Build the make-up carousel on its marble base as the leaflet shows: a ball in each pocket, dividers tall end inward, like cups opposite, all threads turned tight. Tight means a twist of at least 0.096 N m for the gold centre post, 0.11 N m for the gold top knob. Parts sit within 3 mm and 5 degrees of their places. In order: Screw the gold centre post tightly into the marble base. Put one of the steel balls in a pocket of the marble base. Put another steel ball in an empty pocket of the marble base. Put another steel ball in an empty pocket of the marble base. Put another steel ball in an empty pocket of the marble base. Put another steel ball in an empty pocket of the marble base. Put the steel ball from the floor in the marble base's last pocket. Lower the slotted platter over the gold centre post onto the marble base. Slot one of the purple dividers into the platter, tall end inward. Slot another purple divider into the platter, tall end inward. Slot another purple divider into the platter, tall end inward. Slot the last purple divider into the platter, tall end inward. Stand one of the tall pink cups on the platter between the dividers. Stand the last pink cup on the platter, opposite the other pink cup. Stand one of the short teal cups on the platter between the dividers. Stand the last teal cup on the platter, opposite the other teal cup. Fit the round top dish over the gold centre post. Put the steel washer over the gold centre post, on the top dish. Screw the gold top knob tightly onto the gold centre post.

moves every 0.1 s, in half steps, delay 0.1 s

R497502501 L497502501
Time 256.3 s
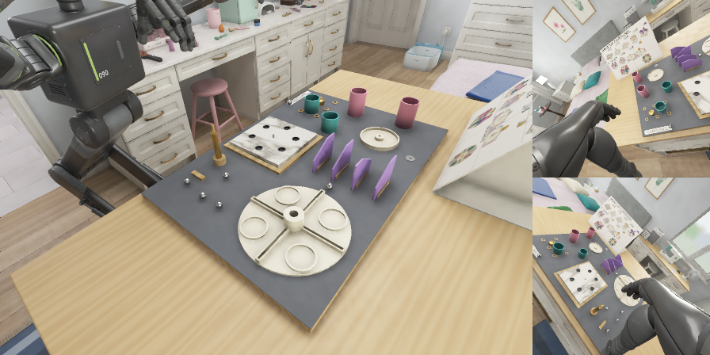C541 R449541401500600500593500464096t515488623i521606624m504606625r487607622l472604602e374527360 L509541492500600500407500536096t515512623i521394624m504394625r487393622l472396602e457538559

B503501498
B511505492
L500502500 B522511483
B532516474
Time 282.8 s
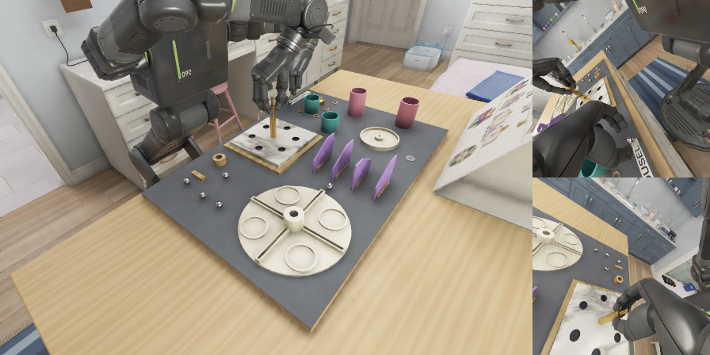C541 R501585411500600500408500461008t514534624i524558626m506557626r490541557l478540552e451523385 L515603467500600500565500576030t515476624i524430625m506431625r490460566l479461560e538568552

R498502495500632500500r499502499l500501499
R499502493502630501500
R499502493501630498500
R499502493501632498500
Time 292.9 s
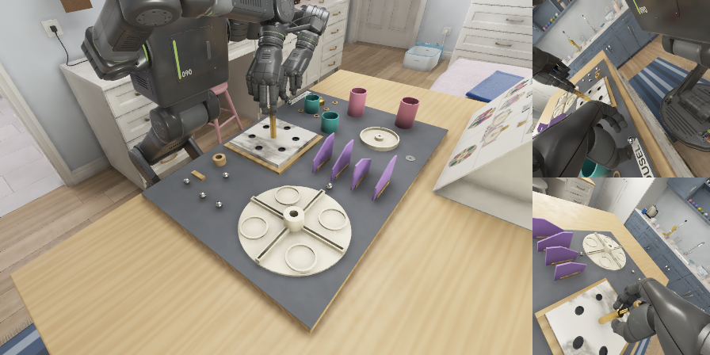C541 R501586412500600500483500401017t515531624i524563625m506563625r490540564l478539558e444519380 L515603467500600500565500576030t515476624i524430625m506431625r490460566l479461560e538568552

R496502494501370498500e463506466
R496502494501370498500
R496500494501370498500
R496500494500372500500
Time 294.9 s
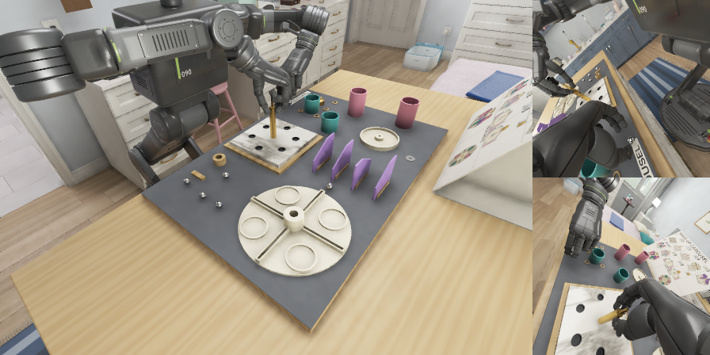C541 R501586411500600500596500527010t514534625i525560626m507559625r490540566l479539559e408539352 L515603467500600500565500576030t515476624i524430625m506431625r490460566l479461560e538568552

R496502498500602500500t502506498i499496499m499497498r500500499l500500499
R496502498500612500500t501511497i499493498m499496497r500500497l500500497
R498500499500622500500t502512496i499493498m499495497l501500497
R498500499499628502500r500500497
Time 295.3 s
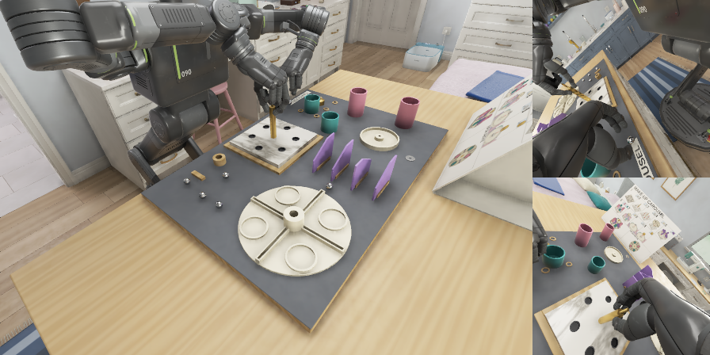C541 R501586411500600501592500462008t514535624i524559626m506559625r490541565l479539558e417528358 L515603467500600500565500576030t515476624i524430625m506431625r490460566l479461560e538568552

R498500499499632502500r500500497l501501497
R499500497499632502500e641466626
R499502497499630502500r500500497e620458636
R499500497499630502500r500501497l500500498e605464635
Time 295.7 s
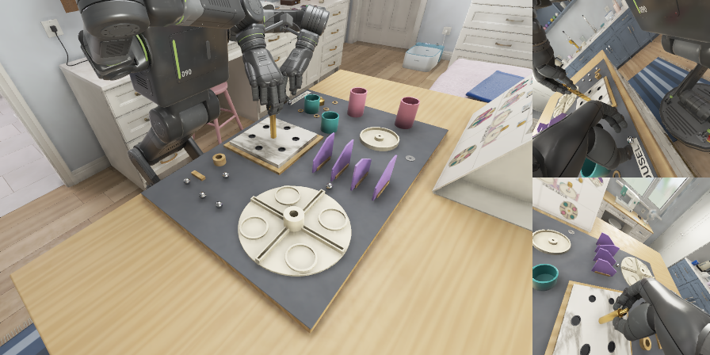C541 R501586412500600501530501405007t514535624i524558625m506558624r490540561l479540555e436521372 L515603467500600500565500576030t515476624i524430625m506431625r490460566l479461560e538568552

R499500497499632502500e604514605
R499500497499632502500e598560569
R500502496502632501500r500501498l500501498e583556561
R498502495502632501500e566532564
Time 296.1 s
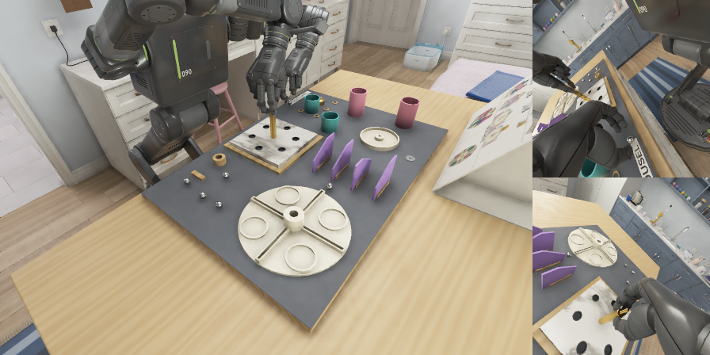C541 R501586412501600500445500416007t513535624i524558625m506558624r490541558l479540553e449521383 L515603467500600500565500576030t515476624i524430625m506431625r490460566l479461560e538568552

R498500495502632501500
R498500495502630501500t505511497r499501499l500501499e545546527
R498502495503630499500
R498502495503630499500
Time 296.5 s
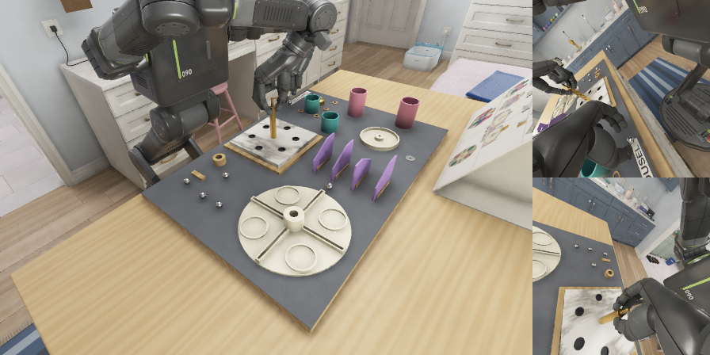C541 R502586411500600499401500489007t513536624i524558625m506558625r490542557l479541551e452526384 L515603467500600500565500576030t515476624i524430625m506431625r490460566l479461560e538568552

R498500495503632499500
R496500494503632499500
R496500494503632499500i498493497m500495498
R496500496504634497500
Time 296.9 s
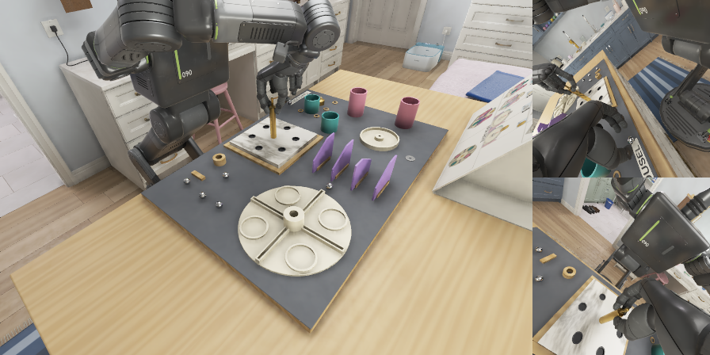C541 R502586411500600498428501569007t513536624i524559626m506559625r490543556l478542551e444529373 L515603467500600500565500576030t515476624i524430625m506431625r490460566l479461560e538568552

R496500496504632497500
R496500496504630497500
R497500496504618497500
R497500496504602497500
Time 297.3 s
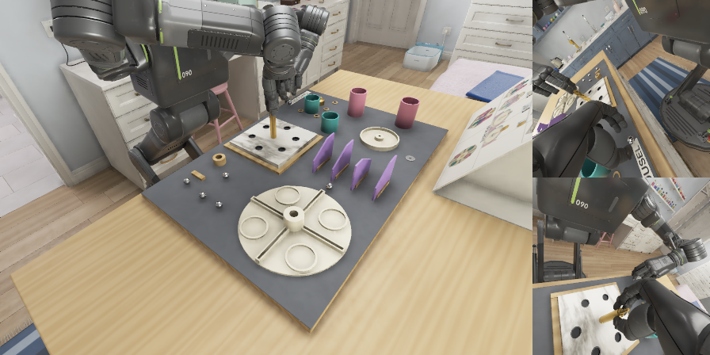C541 R501586411499600499497501600007t514536624i524559625m506558624r490543556l478542551e425524363 L515603467500600500565500576030t515476624i524430625m506431625r490460566l479461560e538568552

R497500496503566499500
R497500496503530499500
R499500497501508498500
Rt503506498i498494498m500497499
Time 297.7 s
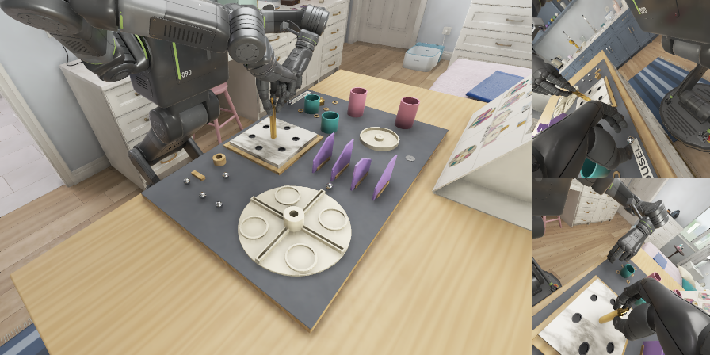C541 R501586411499600500553501585007t514536624i524559625m506558624r490543556l478542551e415517363 L515603467500600500565500576030t515476624i524430625m506431625r490460566l479461560e538568552

Rt503507498
R497500496500494500500t501504499i499496499m500499499
R497500496500478500500t500501500i500499500m500499500
R500500496500452500500t500499500i501500500m500501500
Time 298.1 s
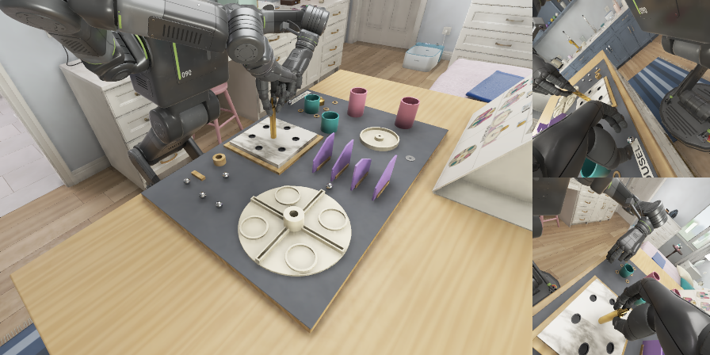C541 R501586411500600500554500584008t514535624i524559625m506558624r490543556l478542551e414517363 L515603467500600500565500576030t515476624i524430625m506431625r490460566l479461560e538568552

R500500496500416500500i500501500m500502500
R499502497500386500500t500498500i500502500m500503500
R498502499500372500500i499501499
R500502500500370500500m500502500e651530584
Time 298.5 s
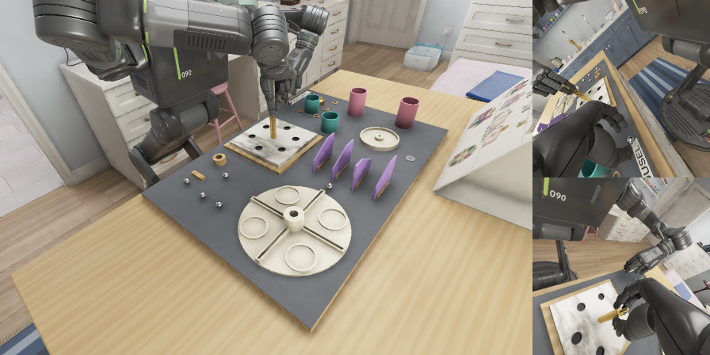C541 R502586410500600500506500600012t515534624i525562626m506560625r490543556l478542551e425526363 L515603467500600500565500576030t515476624i524430625m506431625r490460566l479461560e538568552

R497502501500370500500
R495502502500370500500
R494504499497370501500m500499500
R496502500497370501500e597496611
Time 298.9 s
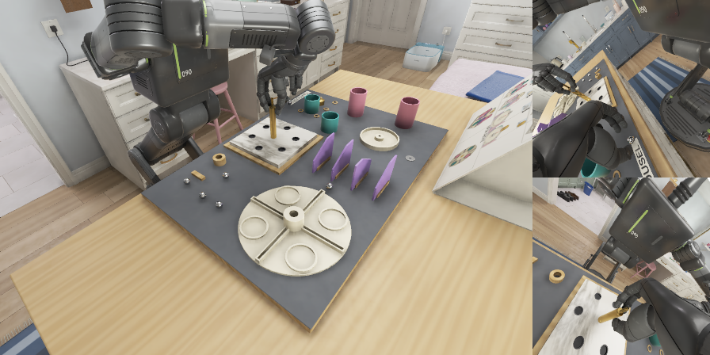C541 R502586411501600501426500567014t514533624i524563625m506562625r490543556l478542551e444531372 L515603467500600500565500576030t515476624i524430625m506431625r490460566l479461560e538567552

R496502500497370501500t500499500r500500501l500500501e576472612
R494502499498370499500e556456604
R492502498498372499500
R492502498498372499500e531484555
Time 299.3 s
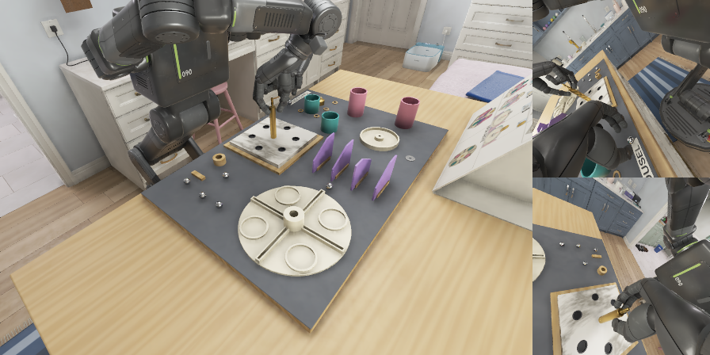C541 R502586411500600501401501485014t514532624i524563625m506561625r490542557l478542551e452526384 L515603467500600500565500576030t515476624i524430625m506431625r490460566l479461560e538568552

R495502497498372499500r500499501l501499501e522496533
R496502496498372499500t500499500m500501500r500500502l500500501e509482527
R495502497498370499500r501497504l501498503
R495500497498370499500m501502500r500499506l501498506
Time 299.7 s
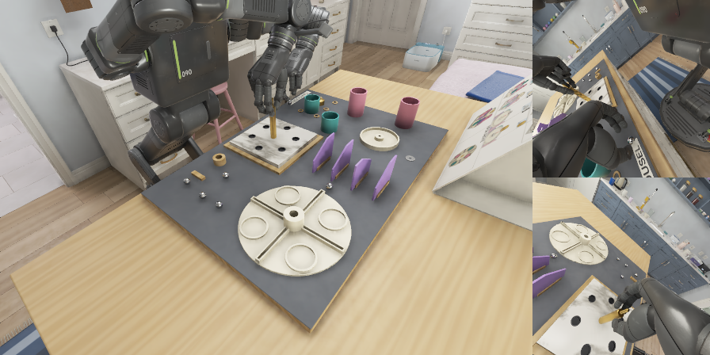C541 R501586412500600501448501414015t514532624i524563625m506561625r490542558l478541552e448522382 L515603466500600500565500576030t515476624i524430625m506431625r490460566l479461560e538568552

R495500497500370500500r500499505e478488489
R496500494500372500500t501500500r500500504
R496500494500372500500l500500502
R495500493500372500500r500500502
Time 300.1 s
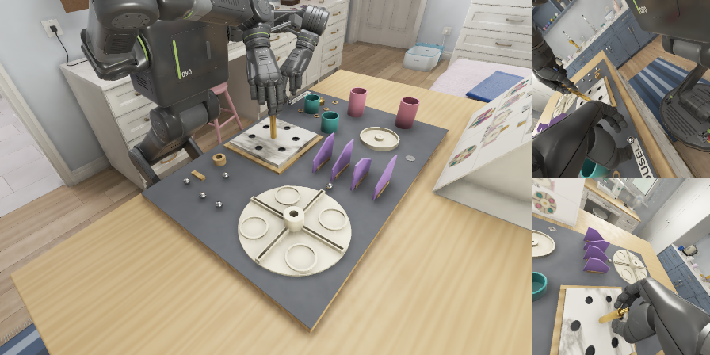C541 R501586412500600501523501403016t514531624i524563625m507563625r490540564l479539558e436519372 L515603467500600500565500576030t515476624i524430625m506431625r490460566l479461560e538568552

R496502494501372498500l500500501e456532458
R497502492501378498500
R497502492501388498500
R499502493503398499500
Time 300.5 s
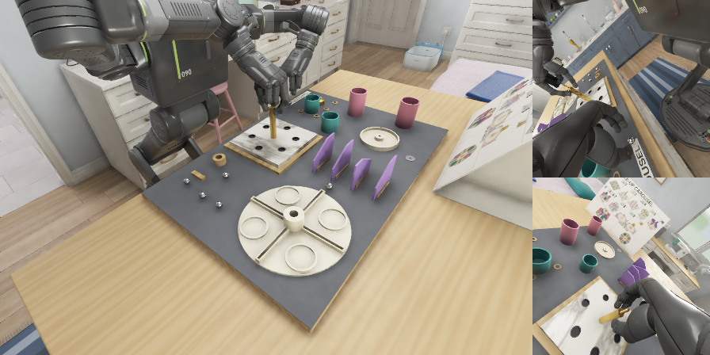C541 R501586412500600499593500464016t515531624i524563625m507563625r490540566l479539559e417528358 L515603466500600500565500576030t515476624i524430625m506431625r490460566l479461560e538567552

R501502494503406499500
R501502494502410501500
R501502494503430499500
R499500493503460499500
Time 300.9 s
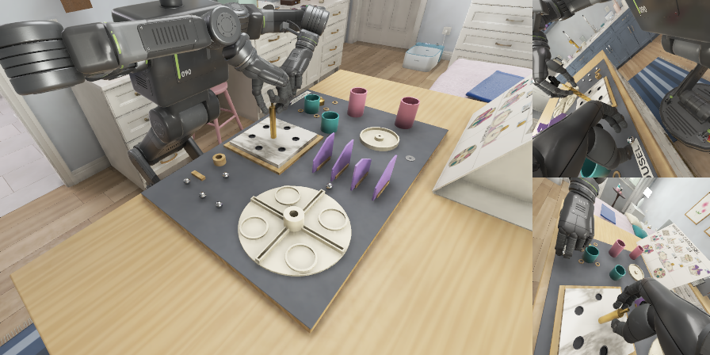C541 R501586411500600499596500529016t515531624i524563625m507563625r490540566l479539559e409538352 L515603467500600500565500576030t515476624i524430625m506431625r490460566l479461560e538568552

hold
hold
R496502498
hold
